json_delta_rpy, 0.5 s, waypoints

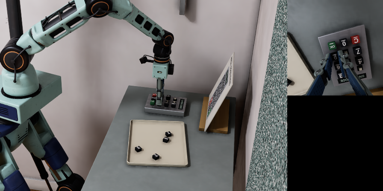R 442 379 57, 0 1 -100, -27 96 1, 18. Base. Camera 1106 -1253 1067, -36 79 -49, 90 43 3

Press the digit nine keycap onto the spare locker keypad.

{"arm": {"rotation": {"roll": 0.1, "pitch": 0.1, "yaw": 0.0}, "grip": 0.24}}
